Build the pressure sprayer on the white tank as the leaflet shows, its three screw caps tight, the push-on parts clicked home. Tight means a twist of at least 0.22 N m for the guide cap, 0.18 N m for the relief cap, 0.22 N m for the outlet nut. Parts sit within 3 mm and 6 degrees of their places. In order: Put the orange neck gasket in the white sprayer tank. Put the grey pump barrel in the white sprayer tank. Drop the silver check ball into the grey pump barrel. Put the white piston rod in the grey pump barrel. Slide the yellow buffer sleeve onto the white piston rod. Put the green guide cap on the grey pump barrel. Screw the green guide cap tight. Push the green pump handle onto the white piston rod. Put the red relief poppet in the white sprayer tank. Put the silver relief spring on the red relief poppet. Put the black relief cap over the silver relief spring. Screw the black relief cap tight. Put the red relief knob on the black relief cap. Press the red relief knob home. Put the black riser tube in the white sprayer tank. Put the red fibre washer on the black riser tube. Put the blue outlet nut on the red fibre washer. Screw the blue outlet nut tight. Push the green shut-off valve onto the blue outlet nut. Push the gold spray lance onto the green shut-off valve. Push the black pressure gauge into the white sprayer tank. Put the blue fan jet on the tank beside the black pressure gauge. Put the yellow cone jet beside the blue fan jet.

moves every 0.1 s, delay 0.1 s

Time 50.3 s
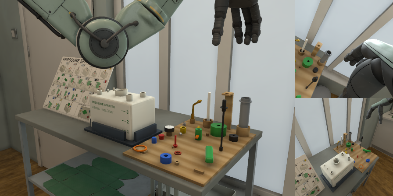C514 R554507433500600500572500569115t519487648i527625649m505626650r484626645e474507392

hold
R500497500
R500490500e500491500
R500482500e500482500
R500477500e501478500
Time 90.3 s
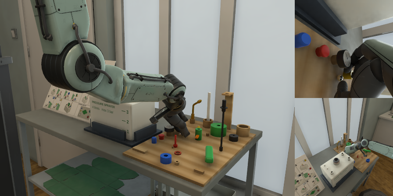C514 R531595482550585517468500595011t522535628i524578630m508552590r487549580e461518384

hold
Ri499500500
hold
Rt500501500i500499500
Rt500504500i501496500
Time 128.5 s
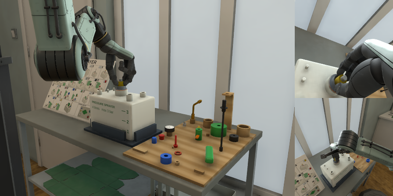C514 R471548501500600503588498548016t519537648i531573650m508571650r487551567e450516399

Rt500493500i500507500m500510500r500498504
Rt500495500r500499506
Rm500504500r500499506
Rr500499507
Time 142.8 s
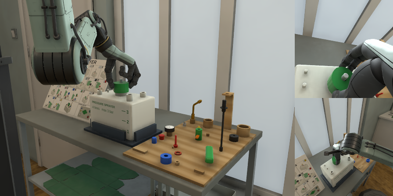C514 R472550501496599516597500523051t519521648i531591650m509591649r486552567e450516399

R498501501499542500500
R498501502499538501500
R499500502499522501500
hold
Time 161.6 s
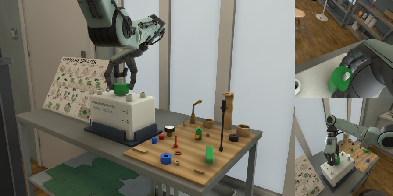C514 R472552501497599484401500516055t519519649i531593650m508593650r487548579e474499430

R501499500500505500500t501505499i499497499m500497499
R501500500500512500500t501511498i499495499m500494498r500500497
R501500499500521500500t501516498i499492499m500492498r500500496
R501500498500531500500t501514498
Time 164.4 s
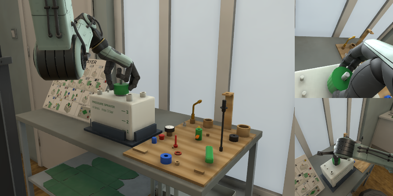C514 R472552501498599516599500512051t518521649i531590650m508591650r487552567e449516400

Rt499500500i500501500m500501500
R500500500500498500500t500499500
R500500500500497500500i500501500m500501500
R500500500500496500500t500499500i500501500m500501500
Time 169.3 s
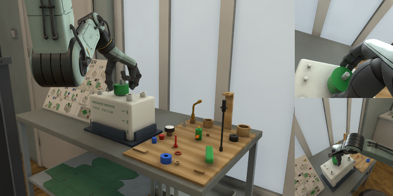C514 R472552501492599514587500549067t519513649i531599650m509600650r487548579e452518391

R503482494
R507487487
R507494488
hold
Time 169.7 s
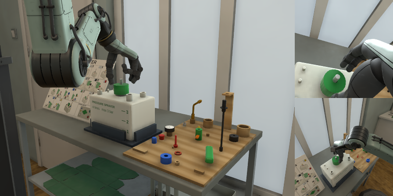C514 R474545497492599514587500549067t519513649i531599650m509600650r487548580e452518390

R500500500
hold
hold
hold
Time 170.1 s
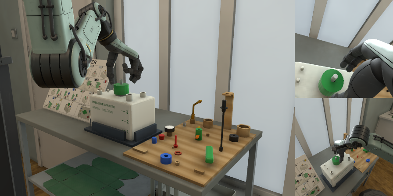C514 R474545497492599514587500549067t519513649i531599650m509600650r487548580e452518389

R508500491499502500500t500503500i500497500m499497500
R517500482499505500500t500506500i500494500m499493500
R526500474498508500500t500509500i500491500m500490500
R533500467498510500500t500511500i500490500m500489500
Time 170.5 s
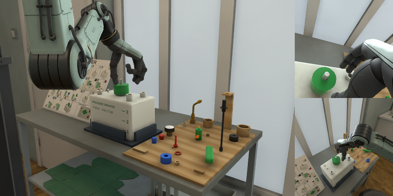C514 R479545492493599513590500545059t519517649i531595650m508595650r487548580e452518387

R537500462498512500500t500510500i500489500m500489500
R539501461497512499500t500509500i500494500m500494500
R539503461496512499500t500502500i500494500m500495500
R539507461497512499500t500503500
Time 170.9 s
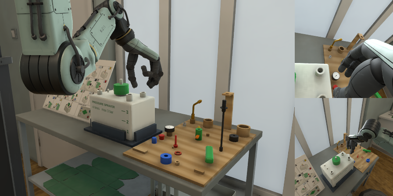C514 R496545475495599511596502528035t519529649i531584650m508583650r487548580e453519379

R538512462497512499500m500497499
R537517462497512499500t501508498i499495499m500495498r500500498
R536522464497511498500t500501500i500500499m500500499r500501500
R535527466497511498500i500501500m500501500r500500501
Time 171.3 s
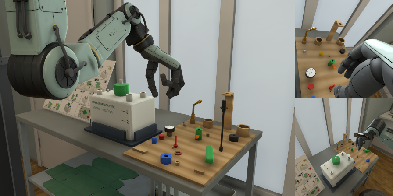C514 R512551458497600508599503511026t520534648i530578650m508578649r487548579e451519372

R533531467497511499500r500500501
R532533468497510499500m500501501
R532534469497510498500
R532534469497510498500
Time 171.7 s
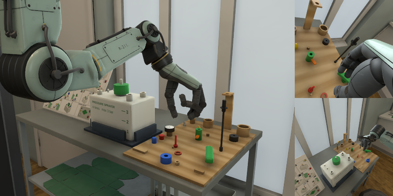C514 R527565444498600504600502495030t520531649i531581650m508581650r487548580e449519369

R530533470498509499500
R528531472498509499500
R523525478498507498500
R517518485498505498500
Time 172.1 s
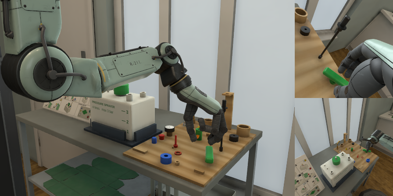C514 R539579430498600501598502481031t520531649i531581650m508581650r487548580e448519370

R509509492
hold
R500500500
hold
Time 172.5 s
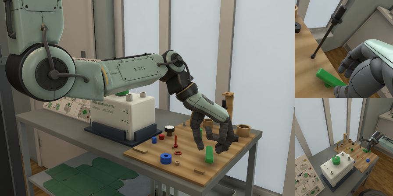C514 R543582427500600500598500478031t520531649i531581650m508581650r487548580e449519371

R500502501
R501507504
R502513507
R502514506
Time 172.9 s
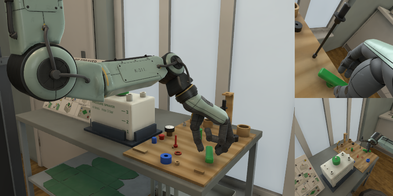C514 R543584429500600500598500479031t520531649i531581650m508581650r487548580e450519372

R501512502
R500507500
hold
hold
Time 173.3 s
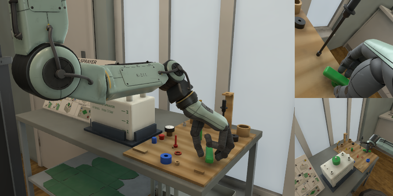C514 R544589430500600499598500478031t520531649i531581650m508581650r487548580e451519373

R500500500t500502500i500498500m500498500
Rt500505500i500495500m500495500
R500500500501500500500t500505500i500495500m500495500
Rt500505500i500495500m500494500
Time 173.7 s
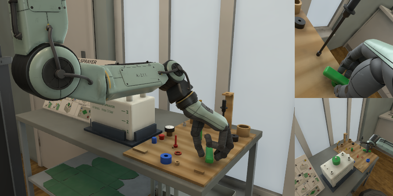C514 R544589430500600500598500478024t520534649i531577650m508578650r487548580e451519373

Rt500504500i500495500m500494500
Rt500499500i500497500m500499500
R500499500t500506498i500498499m500498498r500500499
R499491501500499500500t501513496i499496498m500496497r500500496
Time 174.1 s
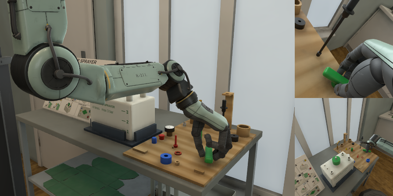C514 R543589430500600500598500479020t520535649i531574650m508574651r487548580e451519373

R497482503500498500500t501517495i499494498m500493497
R490473510500495500500i499493498r500500496
R482467519500492500500r500500497
R475463525500490500500r500500497
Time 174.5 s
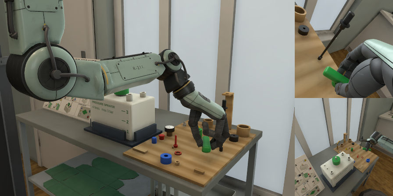C514 R540579433500600501599500484017t520538648i531574650m509574650r487549575e450519372

R472461528500488501500r500500497
R471460530500487501500r500501497
R471459530500487501500
R471459530500487501500t502514496r500501497
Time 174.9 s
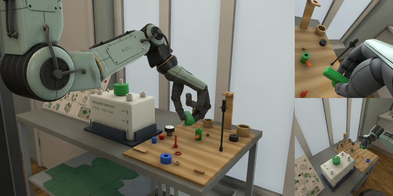C514 R527560447501600500600499504017t520538648i531574650m509574650r487549571e450519370

R471460530500487501500
R470462532500486501500
R468464534500485501500m499493497r500501498
R465469535500484501500
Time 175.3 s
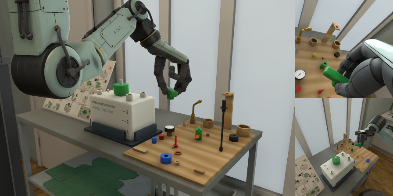C514 R513543460501600500597499525017t520538648i531574650m509574650r487550568e453519376

R463474538500484501500
R462482540500483501500
R460488541500482501500
R459494542500482501500
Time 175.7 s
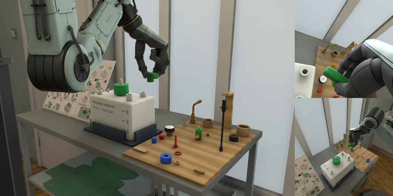C514 R499535475501600500589500546017t520538648i531574650m508574649r487551567e454519383

R459498542501482501500
R460499542501482501500
R462500539500483501500
R469500533501486501500
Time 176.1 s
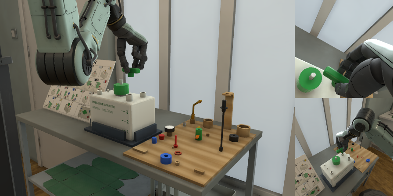C514 R481534493500600500574500568017t520538648i531574650m508574649r487551567e454517393

R477500524501489501500
R488500513
hold
hold
